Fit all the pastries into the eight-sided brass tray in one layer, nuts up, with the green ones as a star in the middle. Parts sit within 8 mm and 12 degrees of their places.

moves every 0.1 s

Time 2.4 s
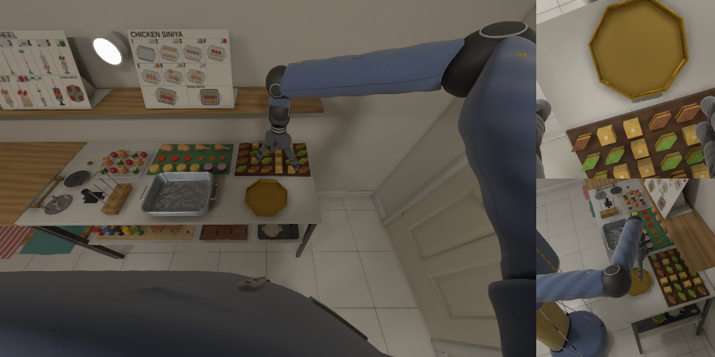C553 R510652392500600499407500537152t500408677i515590678m485590678e602534346 E522552

R499499499
hold
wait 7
R499498500t500501500i500499500m500499500
R504493503497499504500t500509500i500491500m500491500e508493496
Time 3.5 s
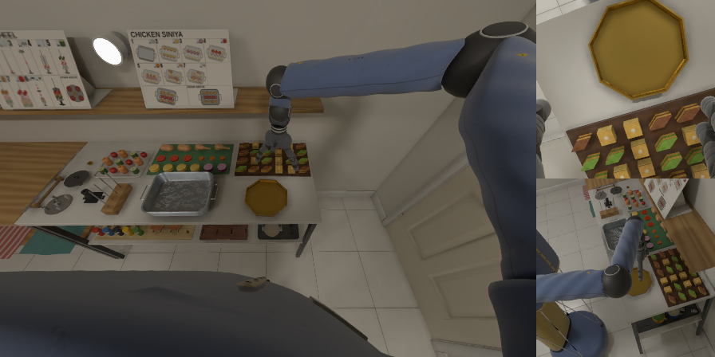C553 R510652392500600499407500537152t500408677i515590678m485590678e602534346 E522552

R509487507493499509500t500512500i500488500m500488500e516486492
R516481510491499512500t500511499i500489499m500489499e525492489
R519479511490498514500t500508499i500490499m500490499e530503488
R520479511489498516500t500507500i500489500m500489500e530509488
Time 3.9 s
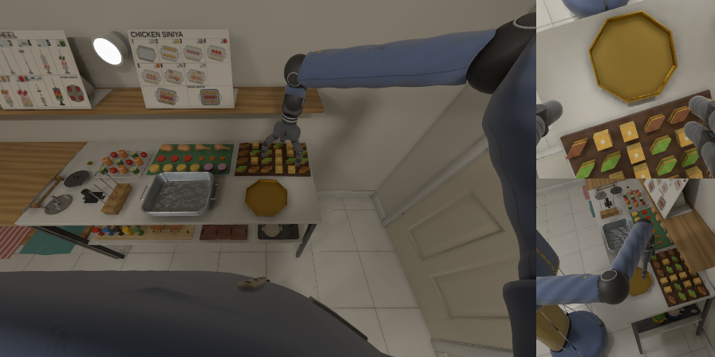C553 R515645395484598488407490535131t500422676i515576678m485576678e611530342 E522552

R520479510488498516500t500506500i500488500m500488500
R519480509489499516500t500506500i500488500m500488500
R517480509490499516500t500507500i500488500m500488500
R517481507490499517500t500508500i500488500m500488500
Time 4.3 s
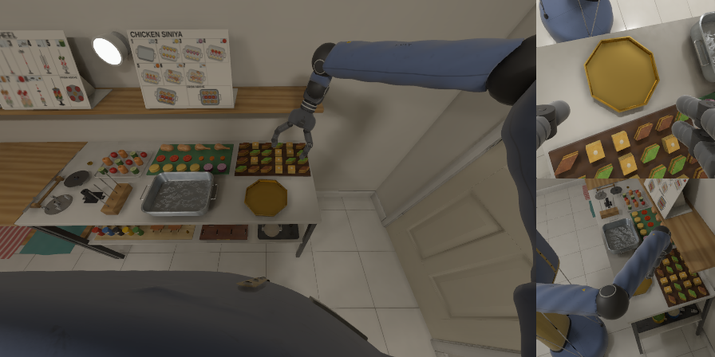C553 R523637399463589472411474536109t500430677i515561678m485561678e621534338 E522552

R518481506490499517500t500508500i500488500m500488500
R518482505491500517500t500509500i500488499m500488499
R517482505491501517500t500509500i500488493m500488493e505505497
R516483503491501517500t500510500i500488488m500488488e505498497
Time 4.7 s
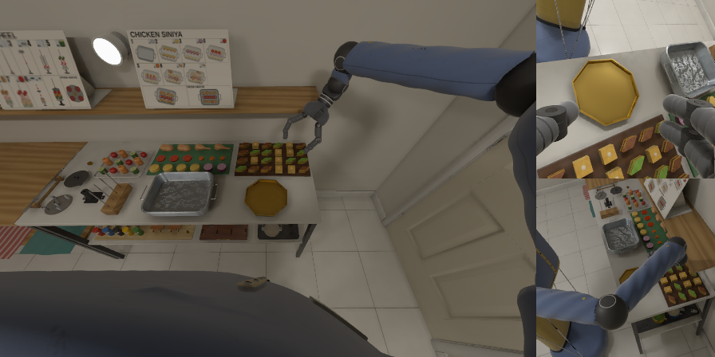C553 R529629401445575463418459540087t500439677i515549677m485549677e627538335 E522552

R515482502492501517500t500510500i500487484m500487484
R515483500493502518500t500510499i500490488m500490488
R514484500493502518500t500512492i500496494m500496494
R514486498493503518500t500512486i500498498m500498498
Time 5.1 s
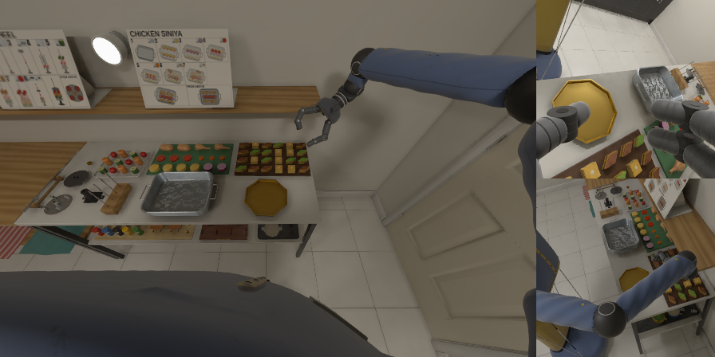C553 R536621403427554457431444547059t500451676i515533661m485533661e632541332 E522552

R512485497493503518500t500512484
R512485496494504518500t500509492i500498499m500498499
R511485495494505518500t500506502i500495498m500495498
R511486493494505518500t500498503i500501500m500501500
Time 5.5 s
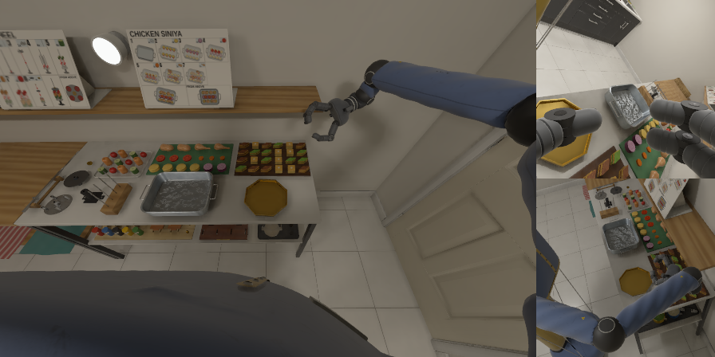C553 R543613402413527458452432556042t500466662i515531659m485531659e640553326 E522552

R510486491495505518500t500500497i500501501m500501501
R509486490495506518500t500499496i500500501m500500501
R510486488496507518500t500505497i500495499m500495499
R512486485496507517500t500499499i500500499m500500499e521562462
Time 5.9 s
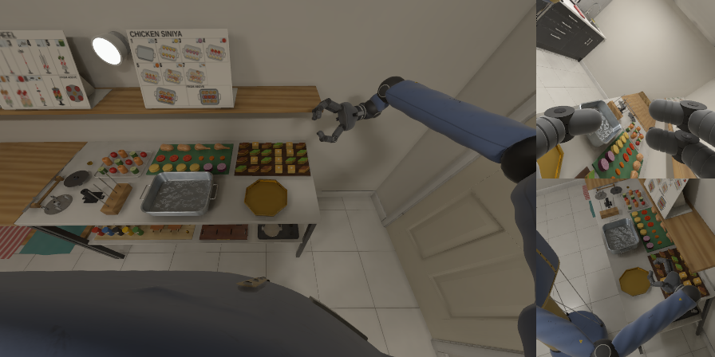C553 R548607399406502465475427563041t500466660i515530660m485530660e650574315 E522552

R513486483497507516500t500500498i500502500m500502500e520560457
R512487481498508514500e520559453
R510488478499508511500t500500499e517557449
R509488476499509509500e516553447
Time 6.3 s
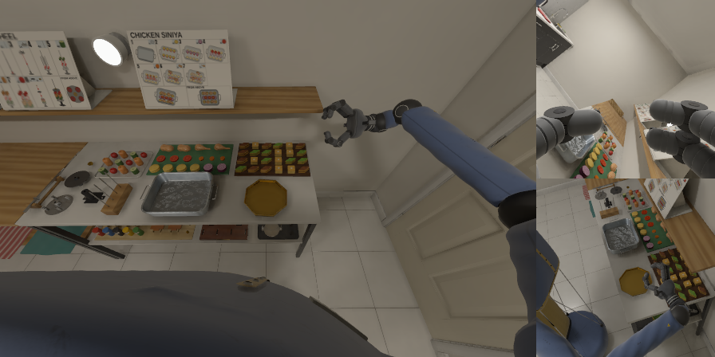C553 R553602393405484474494425566043t500466658i515531660m485531660e659599296 E522552

R508488474499510507500e515548444
R508487469500512505500e517542436
R508485464501513503500e520532429
R508484459501515502500e522524425
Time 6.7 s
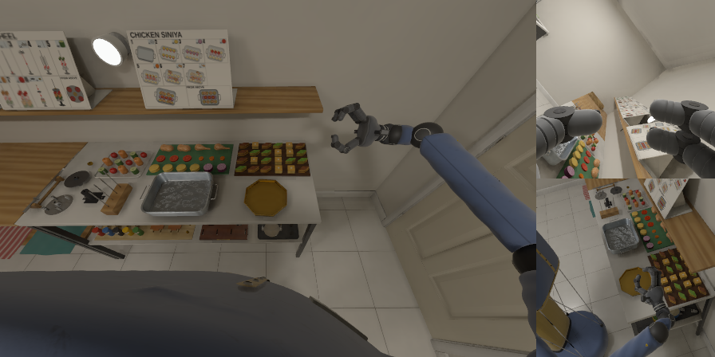C553 R558596380403477490511425565043t500466658i515532660m485532660e667615270 E522552

R506484455501517499500e520519420
R504485452501518497500e519511418
R503486452501518496500e519500419
R501489456501516495500
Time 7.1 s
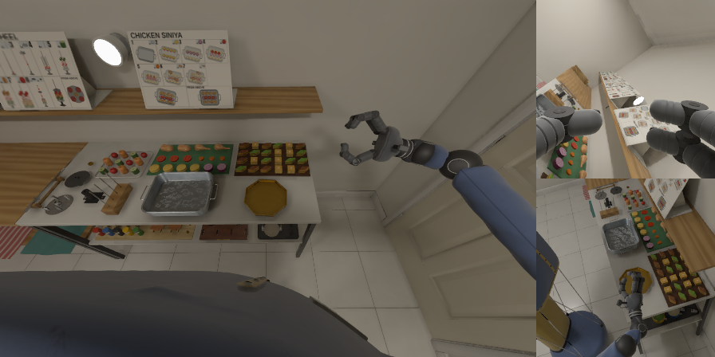C553 R560591364402481511522423560043t500466658i515532660m485532660e676618237 E522552

R500491465501513495500
R499494477501509497500
R498497490
R498499497
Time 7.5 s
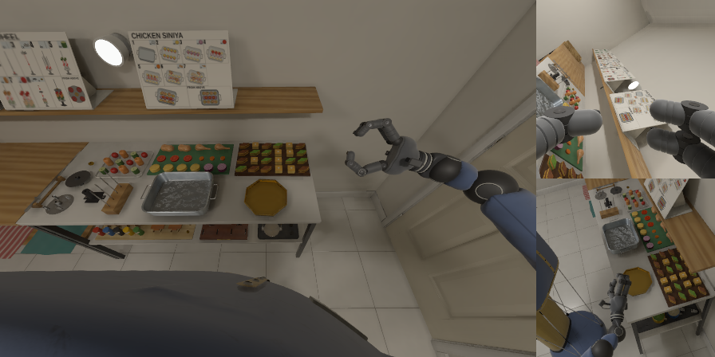C553 R561588352405487527526420555043t500466658i515532660m485532660e680614221 E522552

hold
hold
hold
hold
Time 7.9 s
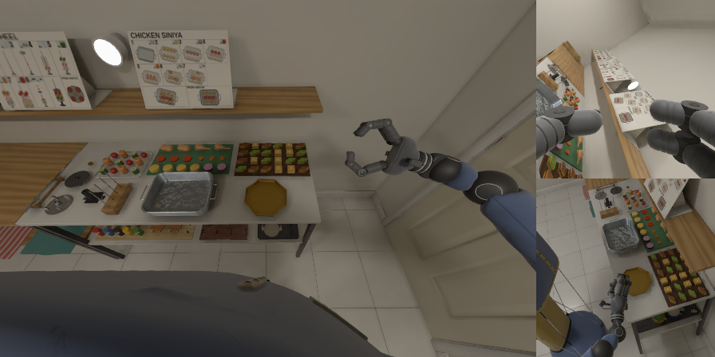C553 R561588352405487527527421555043t500466658i515532660m485532660e680614221 E522552

hold
hold
R497498499
hold
hold
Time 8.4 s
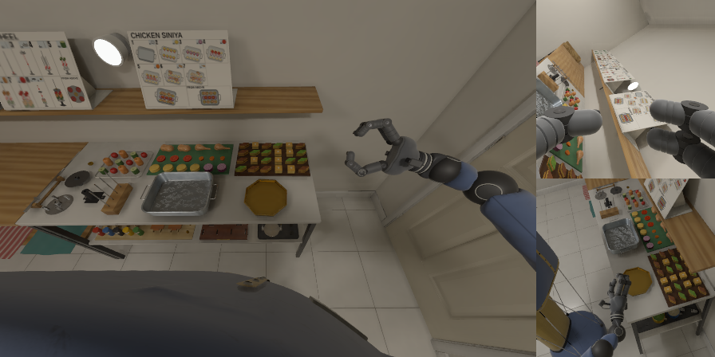C553 R561588351405486527527421555043t500466658i515532660m485532660e680614221 E522552

hold
R498498500
R498493500e501494498
R498486500e501486498
R498479499e501479497
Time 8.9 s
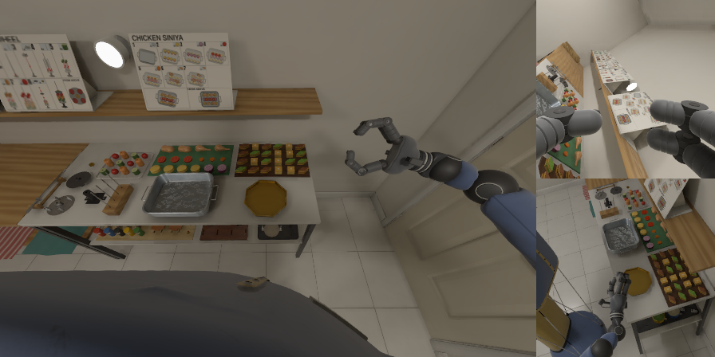C553 R561587352405486527527421555043t500466658i515532660m485532660e680615221 E522552

R498474499e501477498
R498474499e501478498
R498477499e500479498
R498478499e500479497
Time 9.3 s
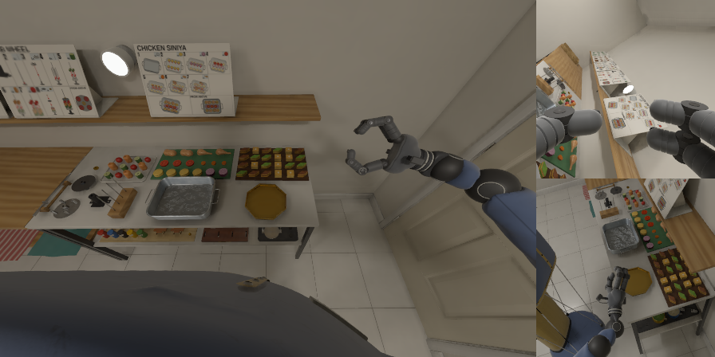C553 R561586351405487527527421555043t500466658i515532660m485532660e680615221 E522552

R498477499e500478497
R498477499e501477497
R498478500e501478497
R498480500e500479497
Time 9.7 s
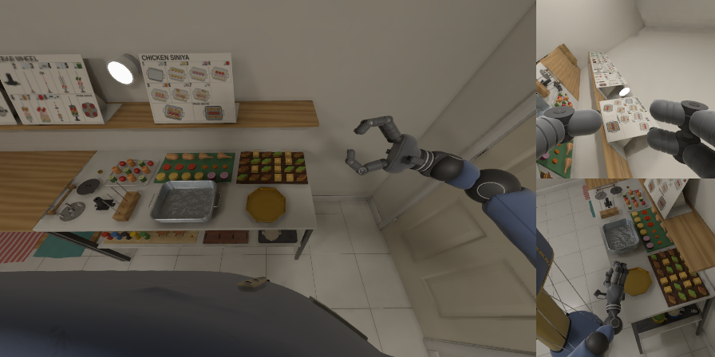C553 R560586352405486527527421555043t500466658i515532660m485532660e680615221 E522552

R498484499e500479496
R499491499
hold
hold
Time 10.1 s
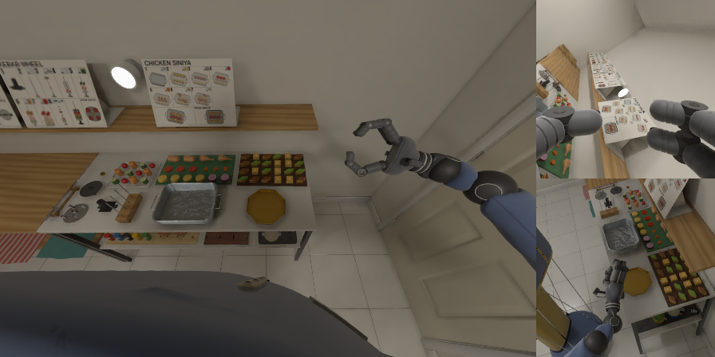C553 R561588352405486527527421555043t500466658i515532660m485532660e680614221 E522552

hold
hold
hold
B501500504
B503501513
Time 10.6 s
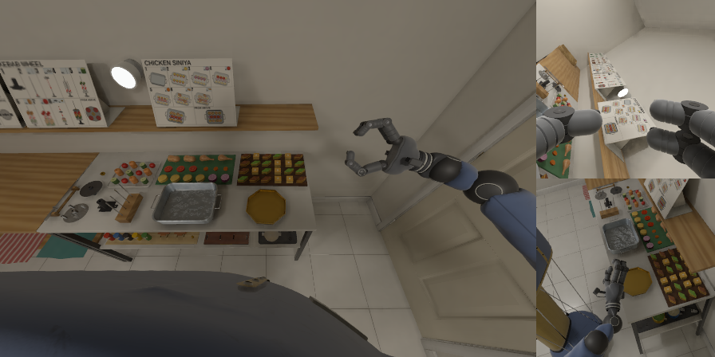C553 R561587351405486527527421555043t500466658i515532660m485532660e680614222 E522552

B506501525
B509501536
B511502546
B514503555
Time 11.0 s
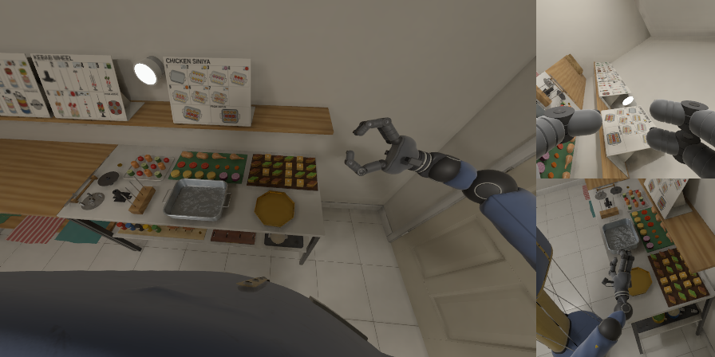C553 R561587352405486527527421555043t500466658i515532660m485532660e679614222 E522552

B516504564
B517504570
B518504575
B519505579
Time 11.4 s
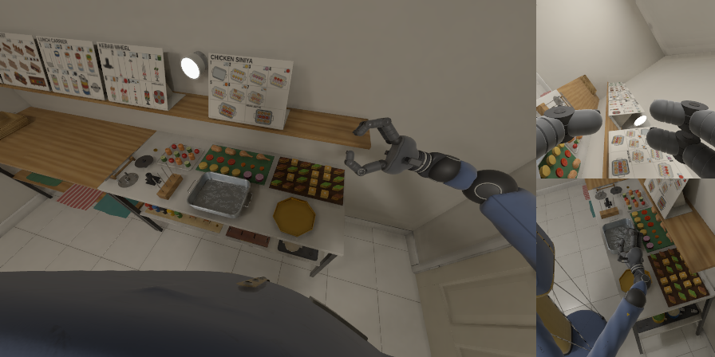C553 R560587352405486527527421555043t500466658i515532660m485532660e680614228 E522552

B520505581
B520504581
B519504579
B518505575
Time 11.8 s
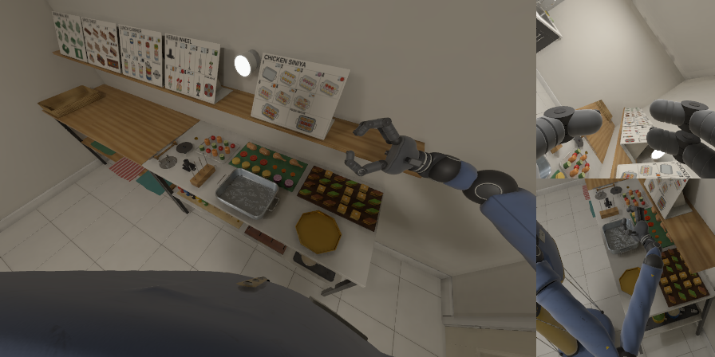C553 R560587352405486527527421555043t500466658i515532660m485532660e680614227 E522552

B517504570
B515503563
B514503555
B512503546
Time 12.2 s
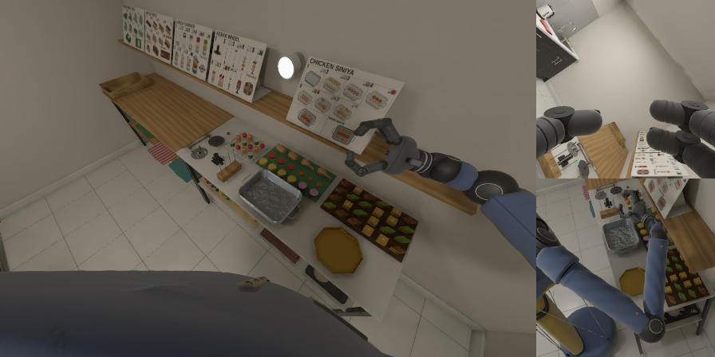C553 R560587351405486527527421555043t500466658i515532660m485532660e680614220 E522552

R498499499 B509502536
B505501525
B503500513
hold
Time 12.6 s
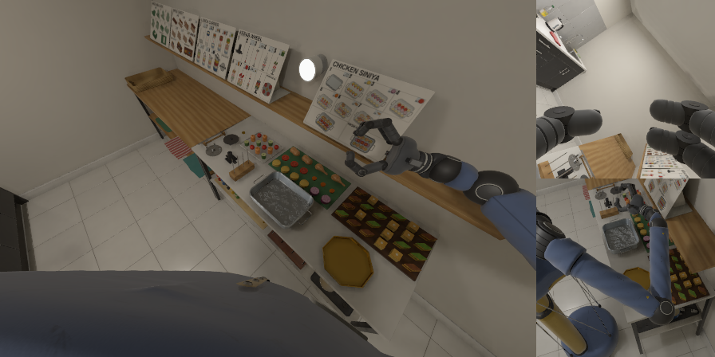C553 R560587351405486527527421555043t500466658i515532660m485532660e680614220 E522552

hold
hold
hold
hold
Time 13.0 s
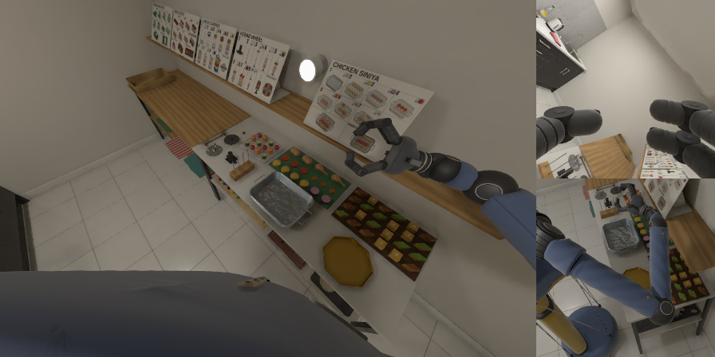C553 R560587352405486527527421555043t500466658i515532660m485532660e680614221 E522552

E491500
E467500
E434499
E401498
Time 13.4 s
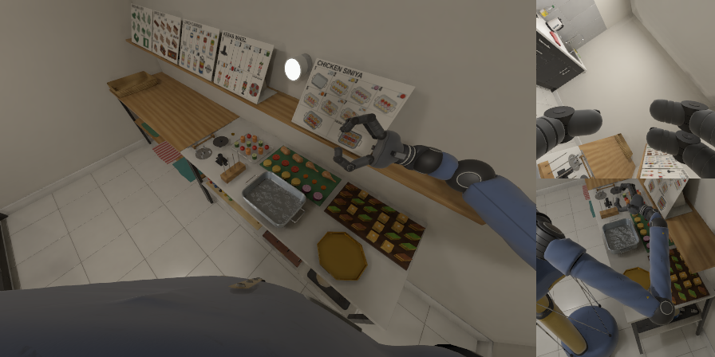C553 R547587357402486516520421557043t500466658i515532660m485532660e680614241 E515552

E377498
E368498
E375498
R499499498 E397499
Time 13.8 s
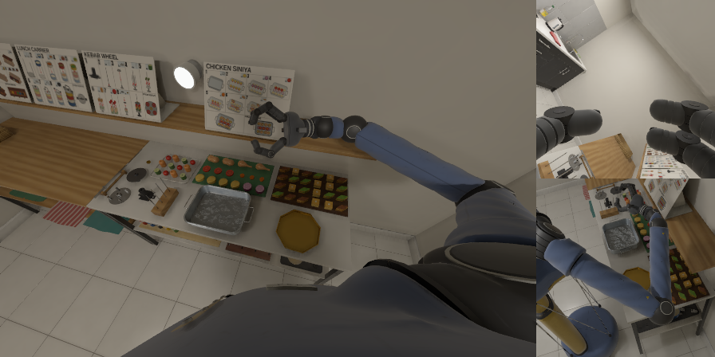C552 R487587365405486471493421560043t500466658i515532660m485532660e658614320 E489552

E431499
hold
hold
hold
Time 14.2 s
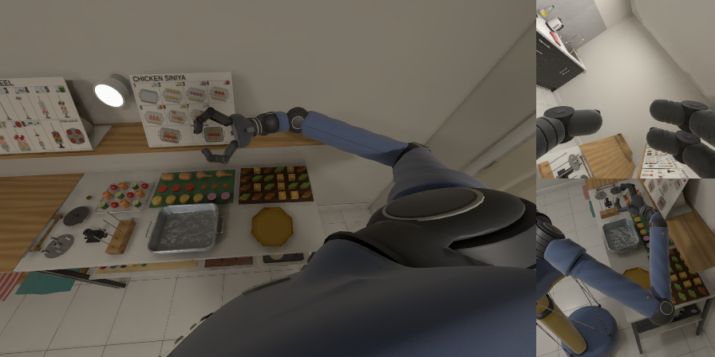C552 R449588355418486444475421556043t500466658i515532660m485532660e625614362 E472552

hold
hold
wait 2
Re499507496
Re495518492
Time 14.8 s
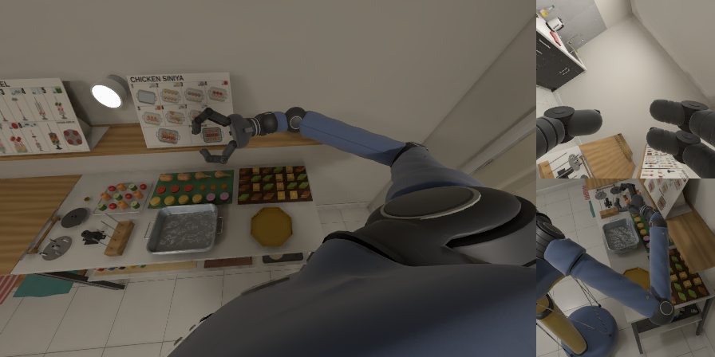C552 R448588355419486444475421555043t500466658i515532660m485532660e624615363 E471552

Re492524490
Re490526489
Re488527488
Re486527488
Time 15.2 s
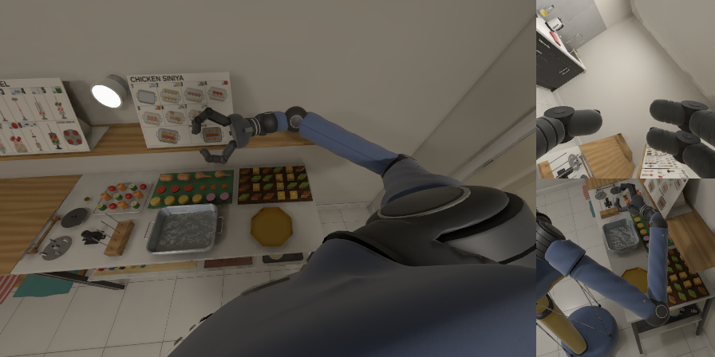C552 R448588355418486444475421555043t500466658i515532660m485532660e619626358 E471552

R499498498e485526489
Re484526489
Re488519492
hold
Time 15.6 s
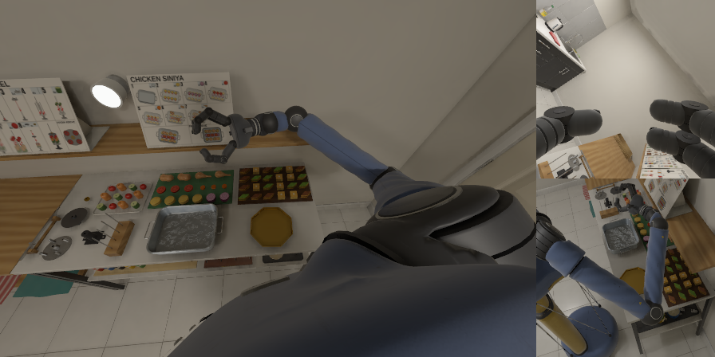C552 R448588355418486444475421556043t500466658i515532660m485532660e613637354 E471552

hold
R508507498503504499500
R517516498506509498500
R525522498509512497500
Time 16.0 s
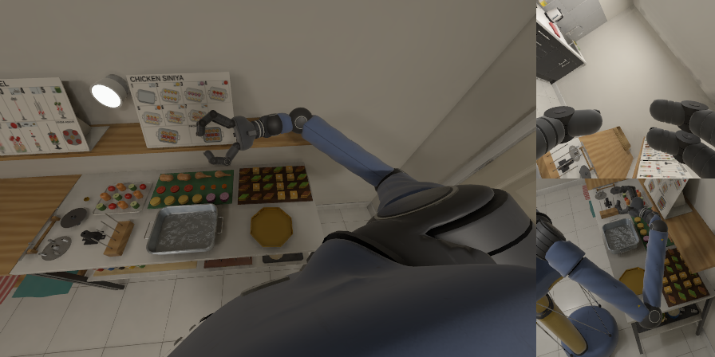C552 R451591355415490448477419554043t500466658i515532660m485532660e620635350 E471552

R527526498510513496500
R526528499510514496500
R524528500510514496500
R522528501510513495500
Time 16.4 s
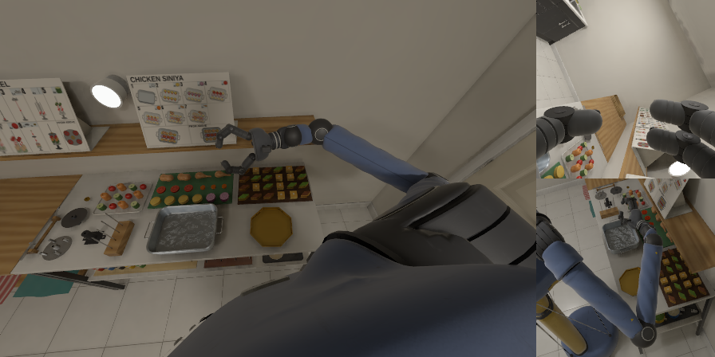C552 R461602356407500463482413546043t500466658i515532660m485532660e640627338 E471552

R521529501510512495500e543466475
R520530501510512495500e539466476
R520529501510511495500e534472474
R520530501510511495500e529476473
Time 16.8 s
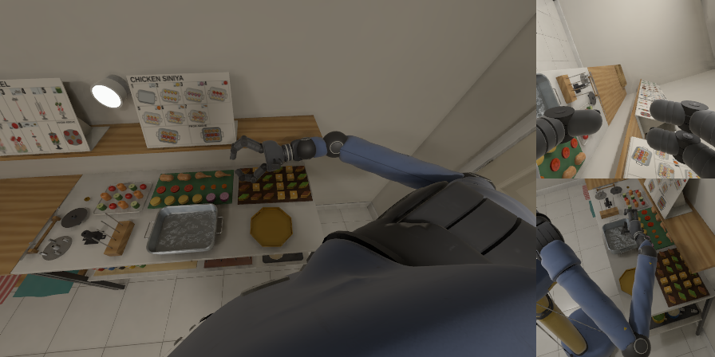C552 R471616358402512483483408535043t500466658i515532660m485532660e655615328 E471552

R519532502510512495500e527478473
R519534502510512494500e523483473
R519536502511512493500e520488471
R519536502511512493500e517493469
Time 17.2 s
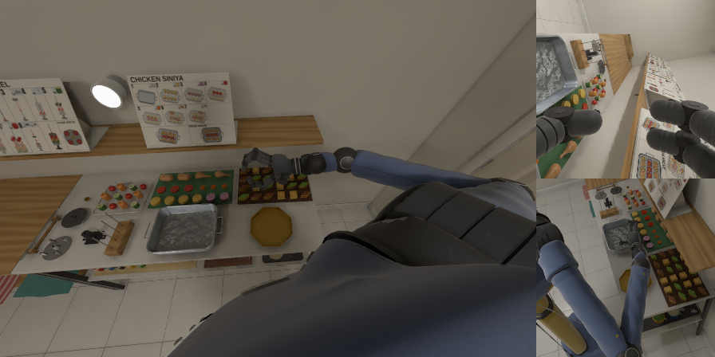C552 R478629360402520499481405525043t500466658i515532660m485532660e664609317 E471552

R519538503511512493500e514499467
R520540502511513492500
R520539502511513491500
R520538501511513491500
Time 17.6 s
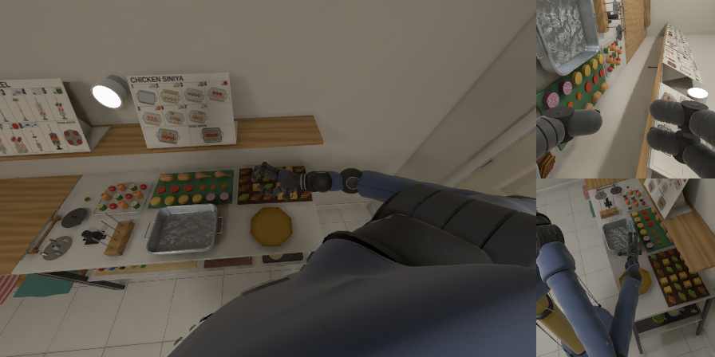C552 R488648362407529523473404512043t500466658i515532660m485532660e668611303 E471552

R519537500510513491500
R519536499510513490500
R519533498510513490500
R518531497509513489500
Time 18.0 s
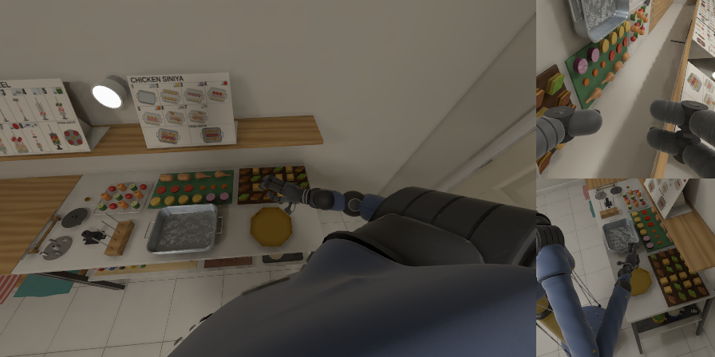C552 R497664364417536543462408503043t500466658i515532660m485532660e668621283 E471552

R518529497508513489500
R517527497508512488500
R517525496507512488500
R517523496506513488500
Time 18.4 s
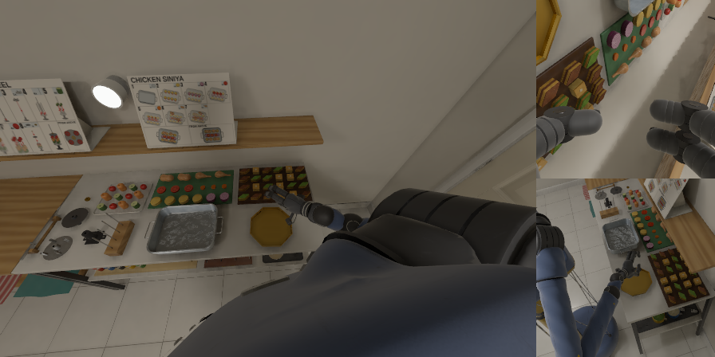C552 R506676364433542560447415500043t500466658i515532660m485532660e662633261 E471552

R517520496506513487500
R516519496505513487500
R516517496505513487500
R515516497504512487500
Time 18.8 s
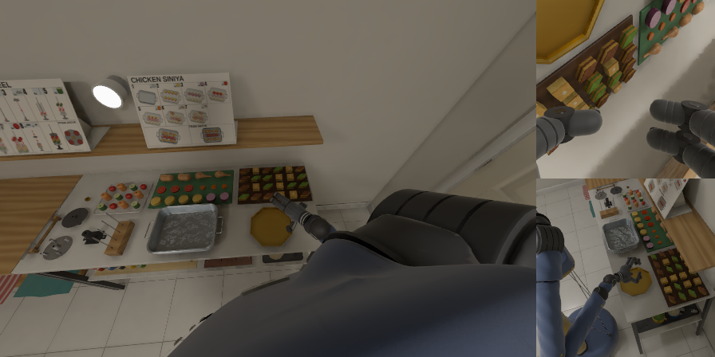C552 R513684363450547573434425504043t500466658i515532660m485532660e647646236 E471552

R513512498503510489500
R509509499502508492500
R504505500501505496500
hold
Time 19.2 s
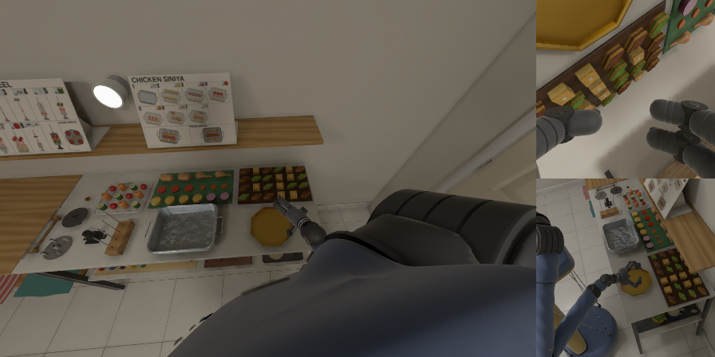C552 R520689363467550580425435510043t500466658i515532660m485532660e634654221 E471552

hold
hold
R498499499
R498499499
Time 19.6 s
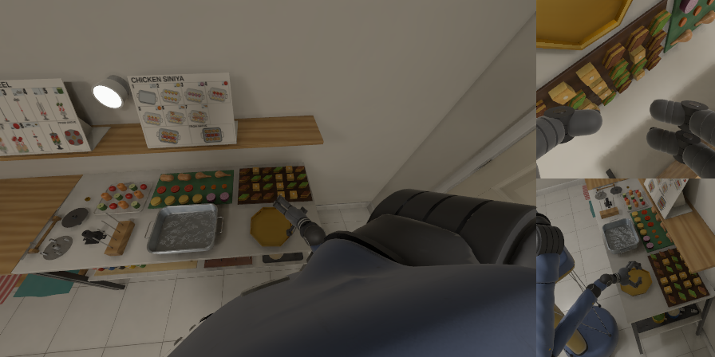C552 R520689363468550580425435511043t500466658i515532660m485532660e632654220 E471552

R497499500
R497499501
hold
hold
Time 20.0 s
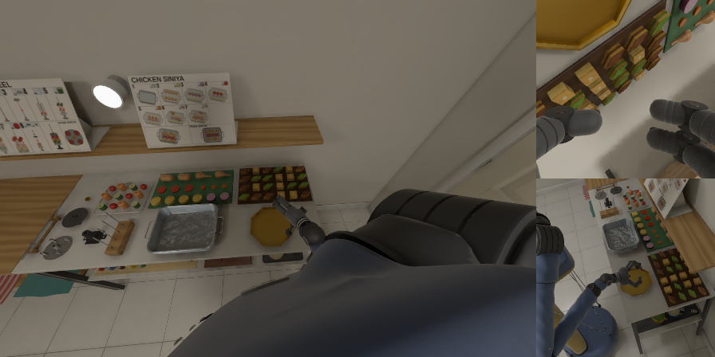C552 R520689363468550580425435511043t500466658i515532660m485532660e632655220 E471552

hold
R494508508496503499500t500506500i500495500m500495500
R489516517491506499500
R486522525487508500500
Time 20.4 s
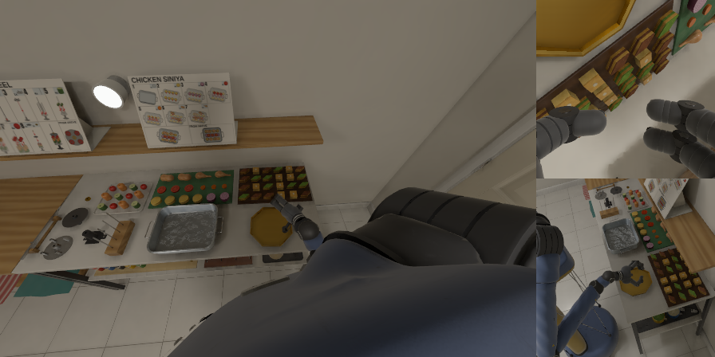C552 R517694368472557578426436520034t500471658i515528660m485528660e625661223 E471552

R485524528485509500500t500501500i500499500m500499500
R485524528484509499500t500502499i500499499m500499499
R484522527484509499500t500498500i500499500m500499500
R485520526484509499500t500500499i500498500m500498500
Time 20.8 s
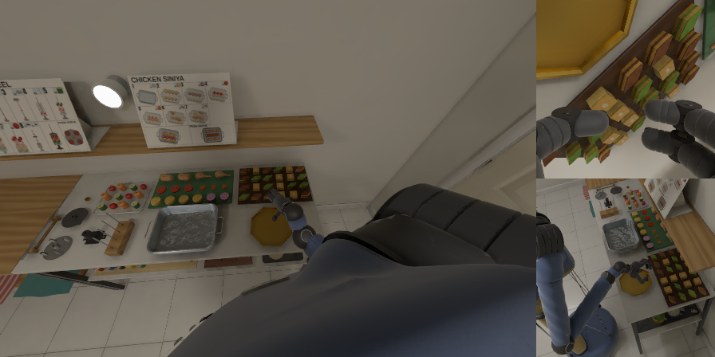C552 R512705379482573566430443543032t500472658i515527659m485527659e608675238 E471552

R486518524484509499500t500499500i500500501m500500501
R488514522484508499500t500503500i500499500m500499500
R488511520484508499500t500501501i500500501m500500501
R488509517484508499500
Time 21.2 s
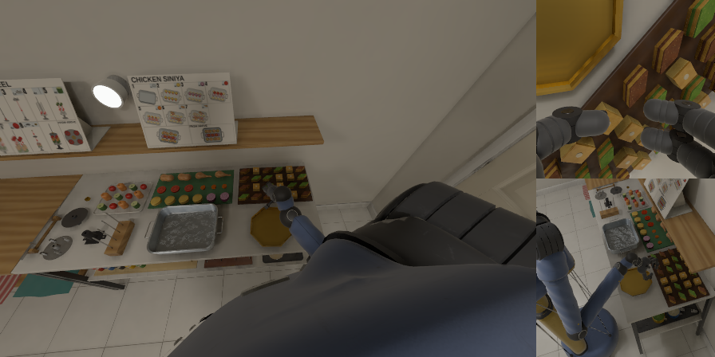C552 R508712388490586550436457563030t500473658i515526660m485526660e591685254 E471552

R489507516484508499500
R490506515484508499500
R490505514483508499500
R492506514483508499500
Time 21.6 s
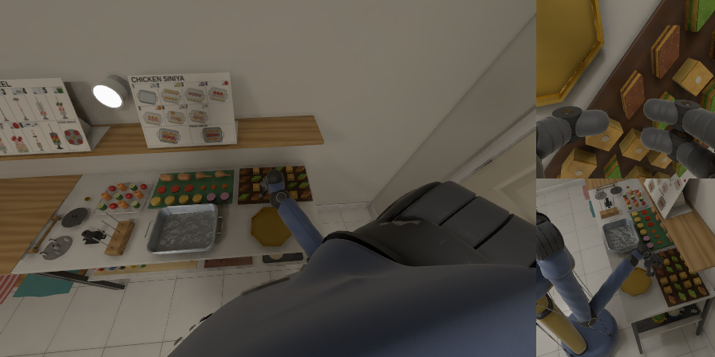C552 R504716395496596528444474579031t500473659i515526661m485526661e574689269 E471552

R491508513484508499500
R492511513484508498500
R492512512485508499500
R494511510487506499500
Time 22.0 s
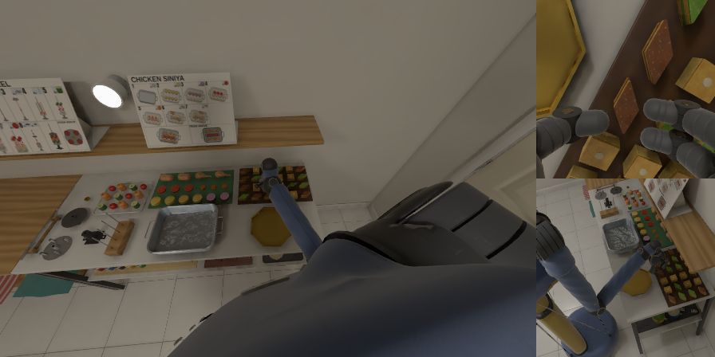C552 R501722399499600506454494588031t500473659i515526661m485526661e560690283 E471552

R495508506491504499500
R498503503495502499500
hold
hold
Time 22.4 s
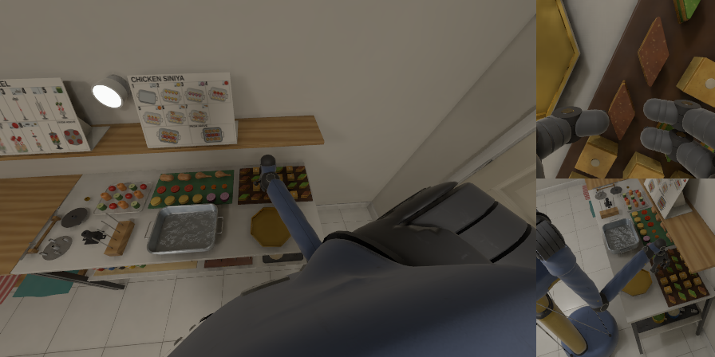C552 R500724401500600499456501590031t500473659i515526661m485526661e555689289 E471552

hold
hold
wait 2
R501498499
hold
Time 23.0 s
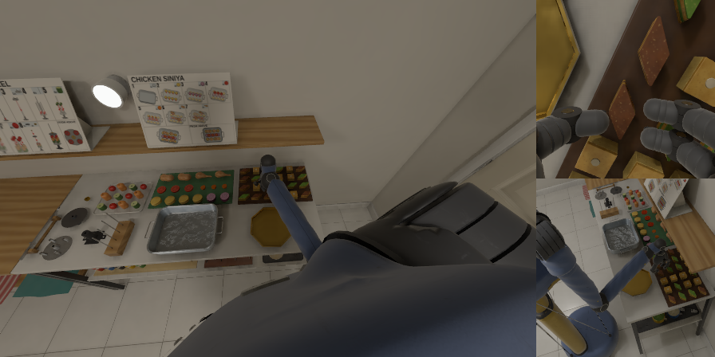C552 R501723401500600500456500590031t500473659i515526661m485526661e555689289 E471552

hold
hold
R501503498501501500500
R503508497501502500500
R503511497
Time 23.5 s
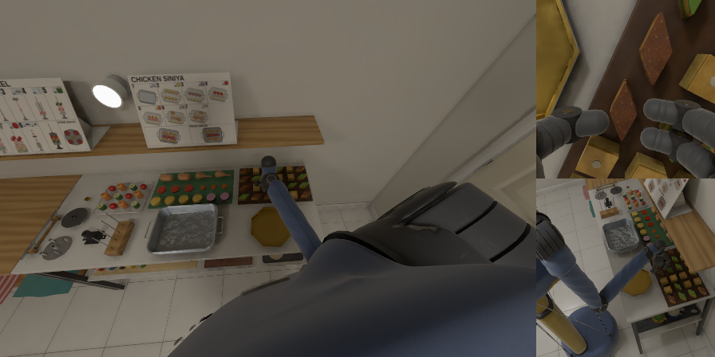C552 R501725400500600500457500590031t500473659i515526661m485526661e556690287 E471552

R501510498
R499506499500500500500
hold
hold
